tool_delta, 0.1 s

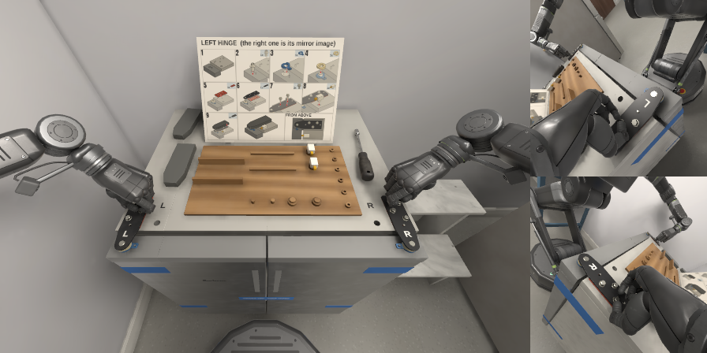R 337 460 306, -10 99 -4, -94 -11 -33, 6, tips 17 32 107, 18 62 108, 6 43 74, -10 40 66, -21 39 60. L -308 461 287, -4 100 1, -96 -4 28, 0, tips 22 -37 106, 18 -57 109, 6 -45 63, -10 -43 56, -22 -42 51. Base. Head 0 43. Camera 468, 0 76 65, 100 0 0

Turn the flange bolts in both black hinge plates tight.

R501502496501500500501t500500500i500500500m500501499r500501500l500500500 L501500500500500499501t499493496i502508495m500500500r500500500l500500500 B500500500
